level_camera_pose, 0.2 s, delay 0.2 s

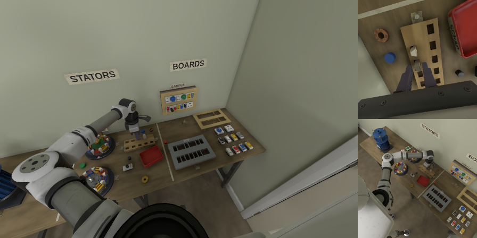R -249 592 487, 0 100 -1, 32 -1 -95, 24. Base. Camera 640, 0 68 73, 100 0 0
R438648372500600499532499405024 B500500500

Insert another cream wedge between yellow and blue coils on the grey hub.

R438648372500600499532499405000
